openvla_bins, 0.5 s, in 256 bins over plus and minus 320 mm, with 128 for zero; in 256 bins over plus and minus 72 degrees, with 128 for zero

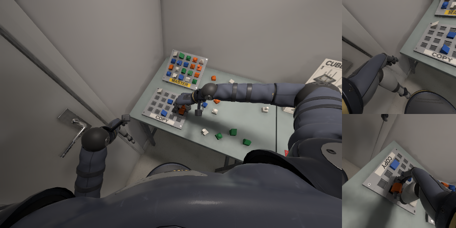R 62 -20 703, 0 48 88, -94 -31 17, 23, tips 15 28 124, 24 66 125, 6 67 125, -10 43 56, -22 41 51. L -204 85 591, 33 45 83, 52 65 -55, 96, tips 15 12 123, 21 -106 124, 4 -106 125, -13 -107 122, -28 -104 102. Base. Camera 653, 0 -48 -88

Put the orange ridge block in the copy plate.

128 129 130 128 128 129 23 128 128 128 128 128 128 128 128 128 128 128 128 128 128 128 128 128 128 128 128 128 255 128 128 128 128 128 128 128 128 128 128 128 128 128 128 128 128 128 128
